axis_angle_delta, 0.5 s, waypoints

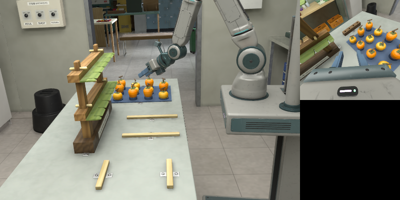R 542 -129 170, 76 -31 -57, -46 -87 -15, 42. Base. Camera 280 1264 581, 16 -92 -36, -99 -15 -5

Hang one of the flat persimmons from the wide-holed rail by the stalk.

position: -9.2 -10.9 -7.4; rotation: -0.02 0.99 -0.13 17.1
base: 0.0 0.0 0.0
